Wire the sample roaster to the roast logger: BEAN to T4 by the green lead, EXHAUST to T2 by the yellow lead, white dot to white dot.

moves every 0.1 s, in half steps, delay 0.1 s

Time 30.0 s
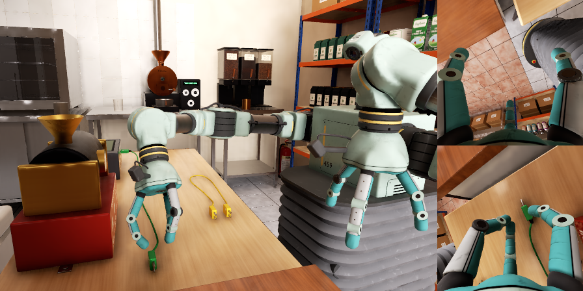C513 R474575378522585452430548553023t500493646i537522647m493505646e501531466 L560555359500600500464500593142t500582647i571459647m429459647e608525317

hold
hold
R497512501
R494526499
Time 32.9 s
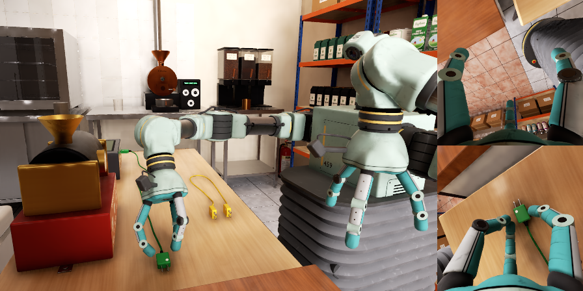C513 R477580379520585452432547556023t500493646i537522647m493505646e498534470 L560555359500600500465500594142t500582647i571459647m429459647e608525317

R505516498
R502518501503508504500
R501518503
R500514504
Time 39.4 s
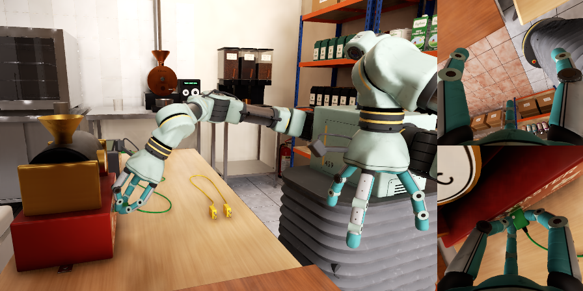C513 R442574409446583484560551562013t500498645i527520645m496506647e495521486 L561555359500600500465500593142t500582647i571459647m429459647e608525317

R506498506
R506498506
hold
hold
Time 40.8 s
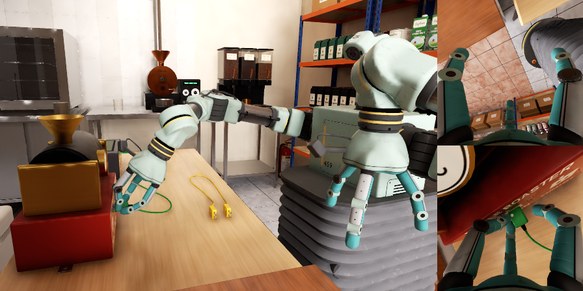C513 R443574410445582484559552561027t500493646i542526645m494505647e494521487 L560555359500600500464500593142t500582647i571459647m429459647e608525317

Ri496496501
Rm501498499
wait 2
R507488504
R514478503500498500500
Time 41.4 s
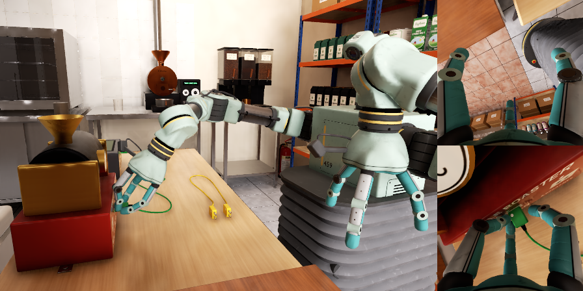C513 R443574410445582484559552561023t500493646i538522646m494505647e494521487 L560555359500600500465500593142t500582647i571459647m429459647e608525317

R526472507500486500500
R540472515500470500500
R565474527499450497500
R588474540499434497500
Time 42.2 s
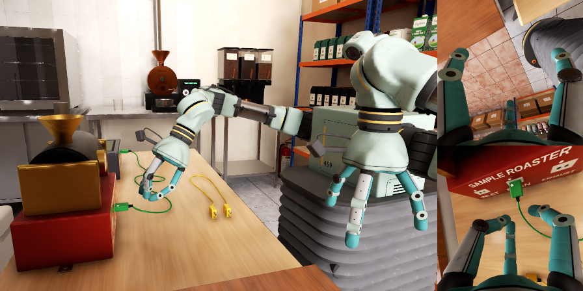C513 R460568416457582463530551580023t500493646i538522646m494505647e493517508 L560555359500600500465500594142t500582647i571459647m429459647e608525317

R621496550502420497500
R621498550502418497500
R621502550502418497500
R623508551501418498500
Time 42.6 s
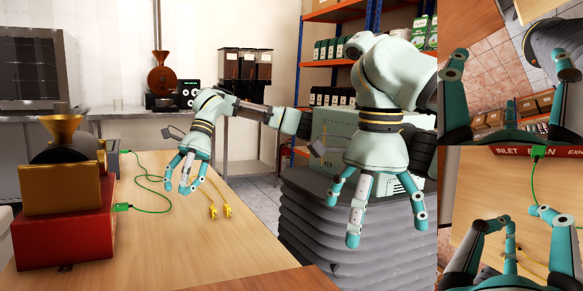C513 R480567423476583450494550586023t500493646i538522646m494505647e494519523 L560555359500600500464500593142t500582647i571459647m429459647e608525317

R621516550501418498500
R618526548503420499500
R605530543503422499500
R588532536503428499500
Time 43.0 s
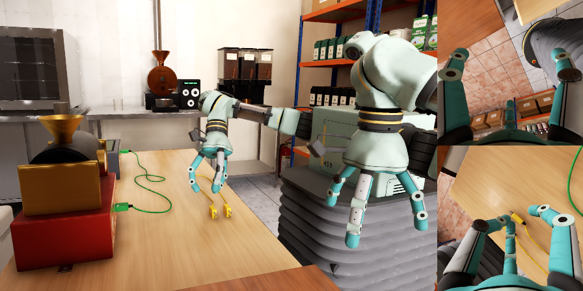C513 R499569430500584445458549576023t500493646i538522646m494505647e495523532 L560555359500600500465500593142t500582647i571459647m429459647e608525317

R561528525501442498500
R540522515501460498500
hold
hold
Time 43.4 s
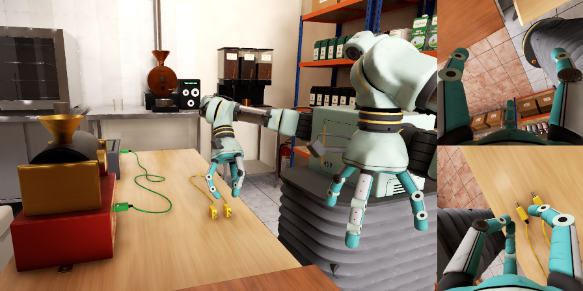C513 R511574435518584449435549559023t500493646i538522646m494505647e495527534 L560555359500600500465500593142t500582647i571459647m429459647e608525317

R505500503
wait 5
R500498500
hold
hold
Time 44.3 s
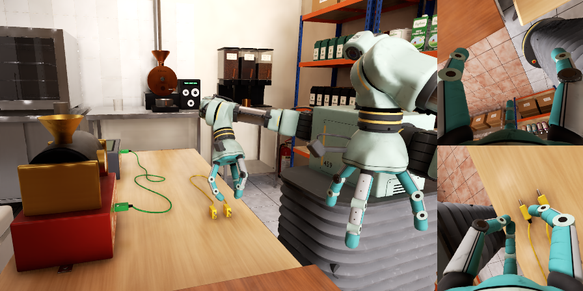C513 R512575435520585450433549556023t500493646i538522646m494505647e495528534 L560555359500600500465500593142t500582647i571459647m429459647e608525317

hold
R501514498500502500500
R500528496500504500500
R504538497
R507536499
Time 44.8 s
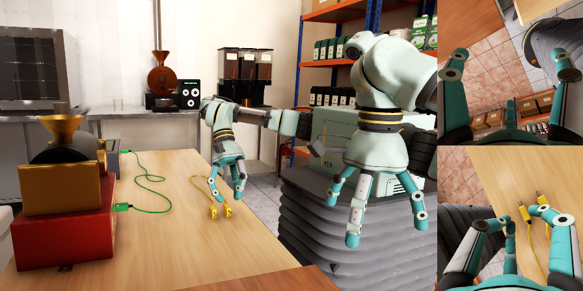C513 R512577434520585450434549557023t500493646i538522646m494505647e495529534 L560555359500600500465500593142t500582647i571459647m429459647e608525317

R514520503
R519508506
R526496510
R531494510
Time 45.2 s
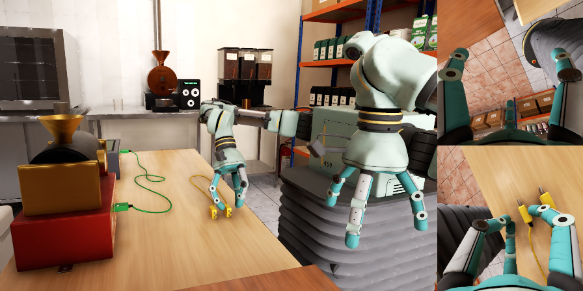C513 R513581434519585450434549557023t500493646i538522647m494505647e494531534 L560555359500600500465500593142t500582647i571459647m429459647e608525317

R534494512
R535498511
R535502511
R531506510
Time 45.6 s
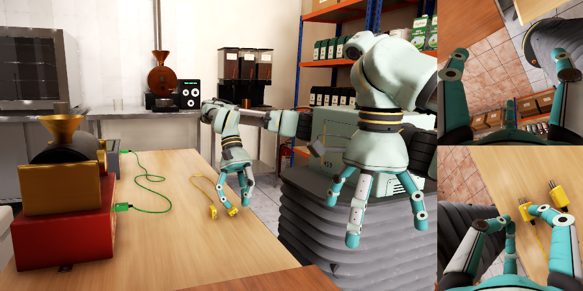C513 R518581436519585450434549558023t500493646i538522646m494505647e495531534 L560555359500600500465500593142t500582647i571459647m429459647e608525317

R519502506i499500500
R505494503
R488488498i497502501
R476484493
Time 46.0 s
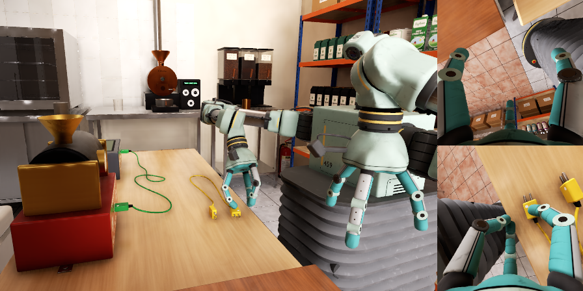C513 R521581437519585450434549558023t500493646i538521646m494505647e495531535 L560555359500600500464500593142t500582647i571459647m429459647e608525317

R470488492
R472492493i500499500
R480498495i501499500
hold
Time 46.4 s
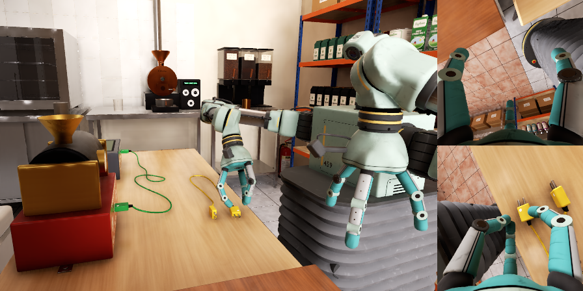C513 R517580435519585450434549557022t500493646i536523647m494505647e495530534 L560555359500600500465500593142t500582647i571459647m429459647e608525317

hold
R501498503
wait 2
R503504502496512503500
R505508498494524503500
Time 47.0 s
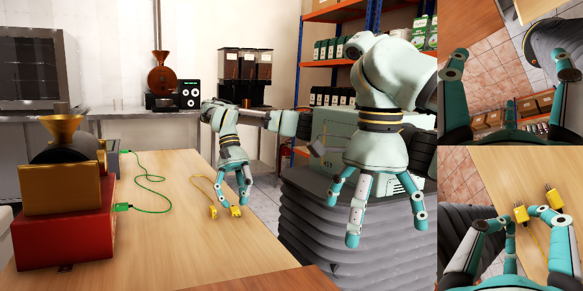C513 R516580435519585450434549558022t500493646i537522647m494505647e495531534 L560555359500600500465500593142t500582647i571459647m429459647e608525317

R507512499491532504500
R508512498491530504500
R505516498492522502500e502508505
R503520499e500510504
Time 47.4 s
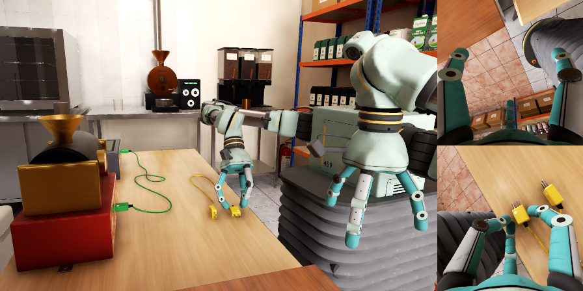C513 R516582435511583445442550564022t500493646i537522647m494505647e495532536 L560555359500600500465500593142t500582647i571459647m429459647e608525317

R502518501e500512500
R501514503
hold
hold
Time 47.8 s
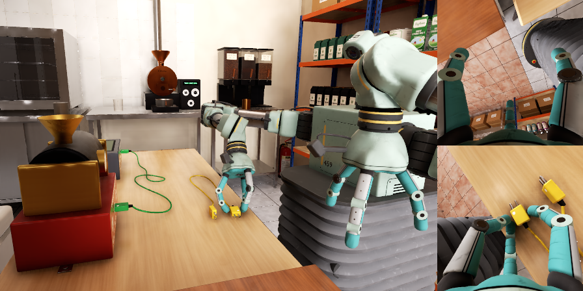C513 R516585434508582443445551566022t500493646i537522647m494505647e495534536 L560555359500600500465500593142t500582647i571459647m429459647e608525317

R502500501i501500499
Ri502501498
R502500501
Ri501500500m501498499
Rt500503501i497498501m502498501
Rt500504500i496498501
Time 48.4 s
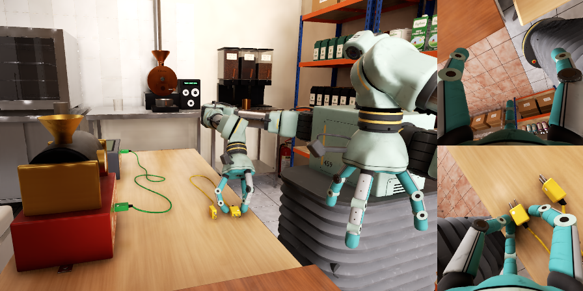C513 R516585434507582443445551566023t500492646i538522646m494504646e495534536 L560555359500600500465500593142t500582647i571459647m429459647e608525317

hold
Ri496498500
Ri496498500
Rt500503499i496498500m501499499
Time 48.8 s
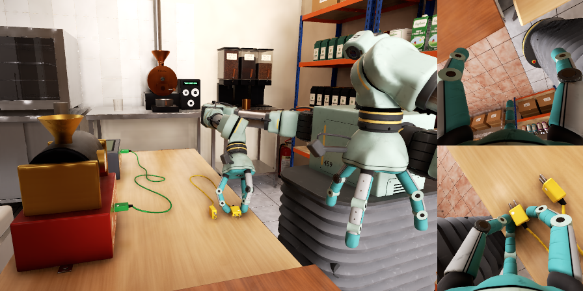C513 R516585435507582443445551566019t500493648i534520647m495504647e495534536 L560555359500600500465500593142t500582647i571459647m429459647e608525317

Ri496497500
Ri499499500
Rt500511494i490494497m511493493
Rt500518489i480488492m521487485
Rt500524484i472484487m527483477
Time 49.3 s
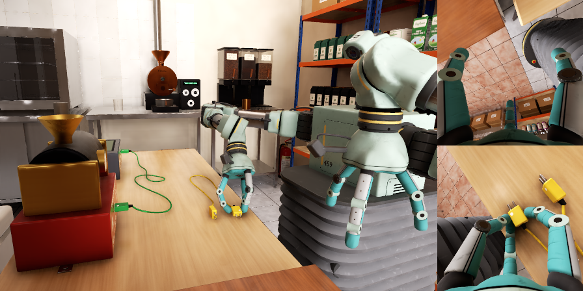C513 R516585434507582443445551566017t500493648i531518647m495504647e495534536 L560555359500600500465500593142t500582647i571459647m429459647e608525317

Ri474485488
hold
R502496501t500522486
R501482503
R496464507499504502500
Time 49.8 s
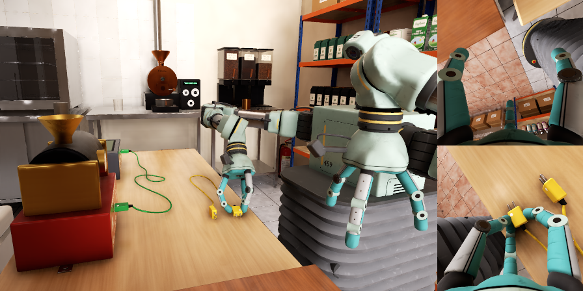C513 R516585434508582443445551566013t500495647i529517646m496504647e495534536 L560555359500600500465500593142t500582647i571459647m429459647e608525317

R475438525499516502500t500517490i482489493m520487485
R451422550499530502500t500516491i483490494m519487486
R418424580498542499500
R394438603497550498500
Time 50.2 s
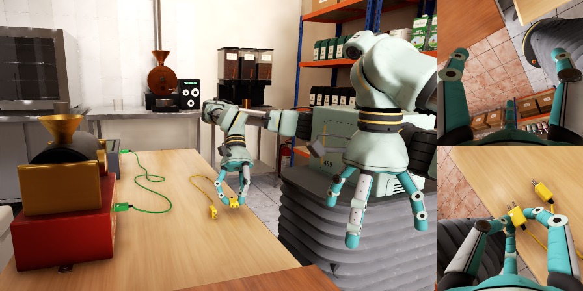C513 R513578437503582443449551569014t500494647i529517646m496504647e496530540 L560555359500600500465500593142t500582647i571459647m429459647e608525317

R379460618496552500500
R371478623496554500500e567504609
R370490625497554501500e565510596
R370496625497556501500
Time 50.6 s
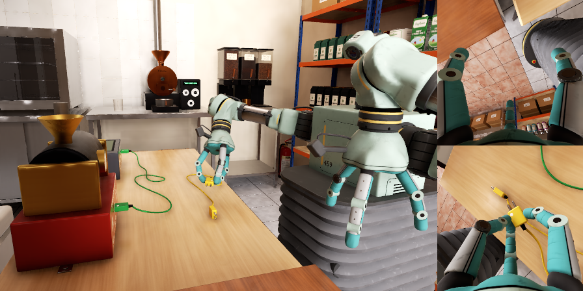C513 R495570453488581442469553579014t500494647i529517646m496504647e506529557 L560555359500600500465500593142t500582647i571459647m429459647e608525317

R370498625497556501500t500517490i481489493m521486484
R369498624497556501500t500516490i482490493m520487485
R369498624497556501500
R369496624498556503500t500517490i481489493m521486484
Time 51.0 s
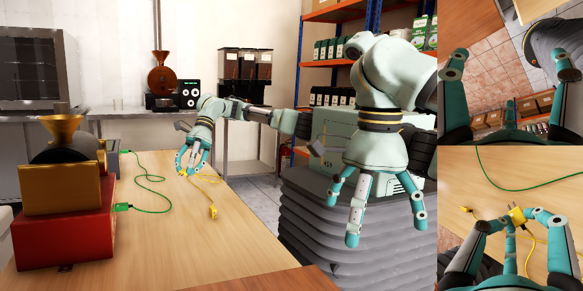C513 R474570472472580446493554584014t500494647i529517646m496504647e515531570 L560555359500600500464500593142t500582647i571459647m429459647e608525317

R370496622498556503500i483489493m520487485
R370496622498556503500t500518489i480488492m522486483
R370500622498556503500t500517490i482489493m520487484e506500506
R371502620498556503500t500518489i480488492m522486483
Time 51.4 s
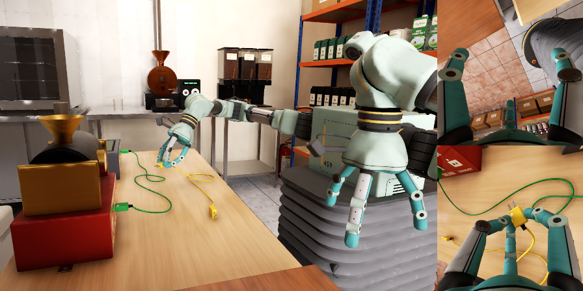C513 R453570491457579456518556581014t500495647i529517646m496504647e519533574 L560555359500600500465500593142t500582647i571459647m429459647e608525317

R371506620498556503500t500520487i477487490m524484480
R375508616498556503500t500522485i475485488m526483477
R390512601498554503500t500522486
R410512583501548503500
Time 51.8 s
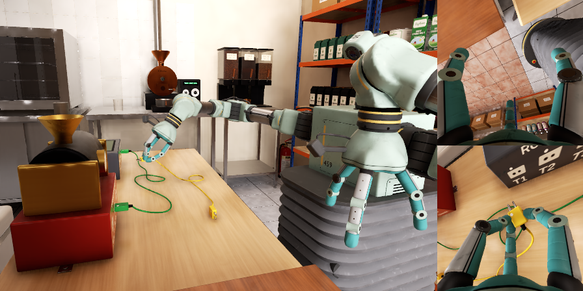C513 R432571510445577469540557572014t500495647i529517646m496504647e519533573 L560555359500600500465500593142t500582647i571459647m429459647e608525317

R439510555501536503500
R465506533501524503500
Rt500519488i478487491m523485481
Rt500516491i483490494m519487486
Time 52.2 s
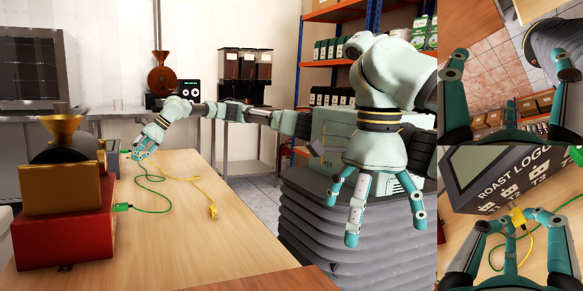C513 R420573522439577482554558561013t500495646i529517646m496504647e515534570 L560555359500600500465500593142t500582647i571459647m429459647e608525317

R500498500
hold
hold
hold
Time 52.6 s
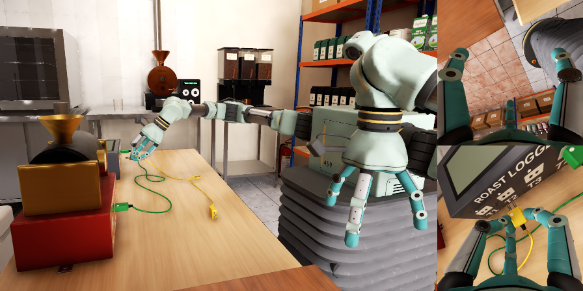C513 R419574523438577484555558560014t500494647i529517646m496504647e515534570 L560555359500600500465500593142t500582647i571459647m429459647e608525317

hold
hold
R504494497
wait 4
R496498500t500522485i474485488m526483477
R488500498498502499500t500524484i472484487m528482475
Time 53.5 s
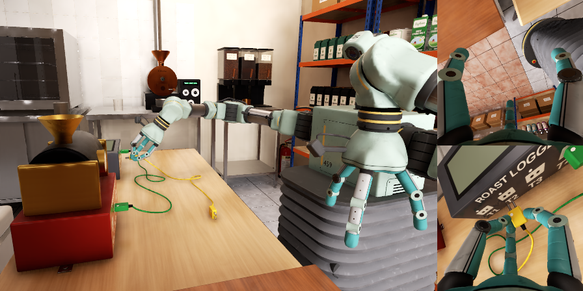C513 R419573522438577484555558560014t500495647i529517646m496504647e515534570 L560555359500600500465500593142t500582647i571459647m429459647e608525317

R480502495i472484486m529482474
R478500494
R476498493
R476498493
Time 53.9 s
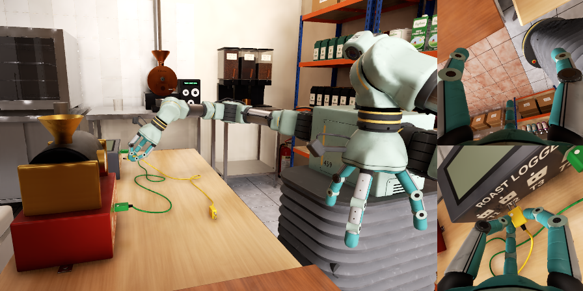C513 R417574522438577483556558559013t500495646i529517646m496504647e513534568 L560555359500600500465500593142t500582647i571459647m429459647e608525317

R477498492
R476498493
R478496494
R478496494t500526481i469481483m531480469
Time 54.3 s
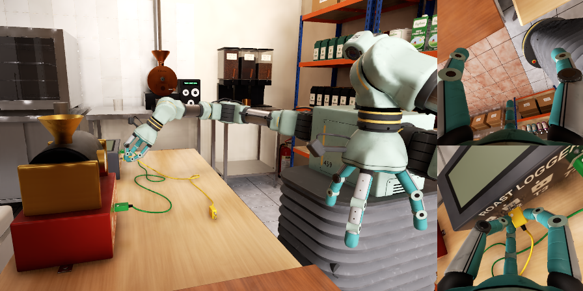C513 R413574521438577484557558559013t500495646i528518646m496504647e511534565 L560555359500600500465500594142t500582647i571459647m429459647e608525317

R480496495t500529478i465479479m534478464
R479496497t500530476i463476476m537476460
R478498499i463476476
R478498499
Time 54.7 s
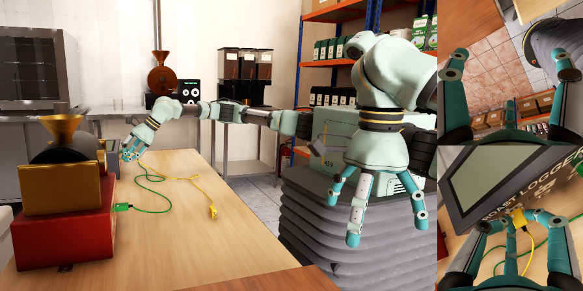C513 R411574520439577484557558559013t500497646i528519645m496505647e509534563 L561555359500600500465500594142t500582647i571459647m429459647e608525317

hold
hold
R486498501
hold
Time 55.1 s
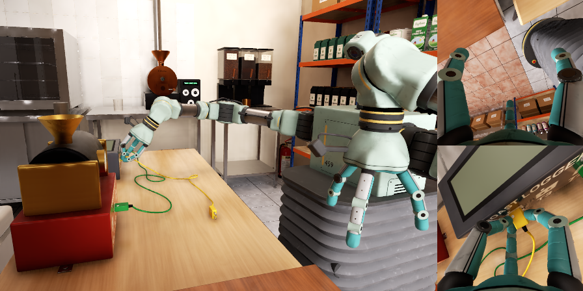C513 R410574520439578484557557558013t500498645i528519645m497506647e508534561 L561555359500600500465500594142t500582647i571459647m429459647e608525317

hold
R495498502
R503498504500498504500
R507498504
R510498503
hold
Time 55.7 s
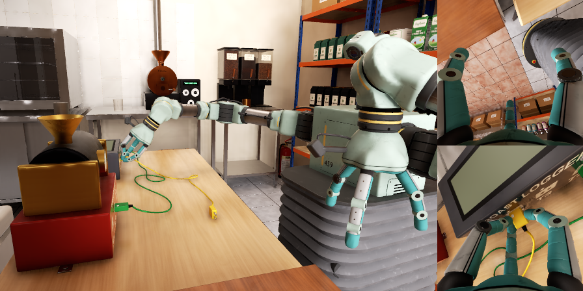C513 R410574520438577484557558559013t500497645i528519645m497505647e509534562 L560555359500600500464500593142t500582647i571459647m429459647e608525317

hold
Rt500528479i465478479m534477464
Rt500523484i471482485m529480472
Rt500522485i473483487m528481475
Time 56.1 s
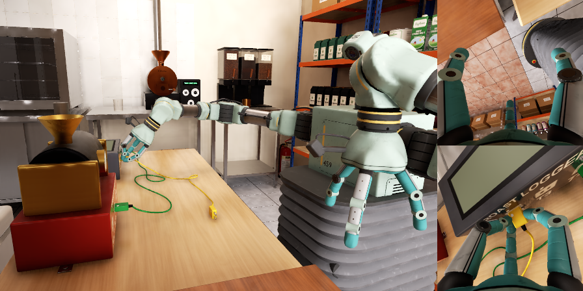C513 R411574520438576483556558559013t500496646i529517645m497505647e509534563 L560555359500600500464500593142t500582647i571459647m429459647e608525317

Rm528481474
Rt500505496i491495497m513490490
Rt500498500i514508500m498499499
Rt500499499
Ri514510499
Ri506504500
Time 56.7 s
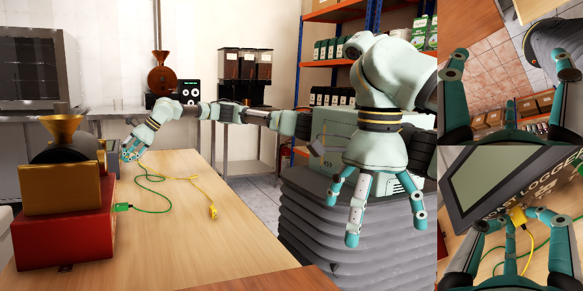C513 R411574520438576483556558559022t500492647i537521646m494504647e510534564 L560555359500600500465500593142t500582647i571459647m429459647e608525317

Ri498499501
Ri495496501
hold
hold
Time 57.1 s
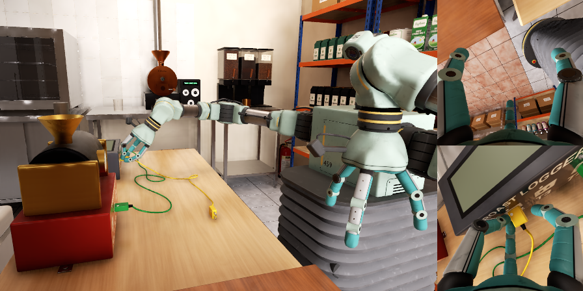C513 R411574520438576483556558559026t500492646i540524646m494505646e510534564 L560555359500600500464500593142t500582647i571459647m429459647e608525317

hold
R509488500i499499500
R516478500500498500500
R533474498500488500500
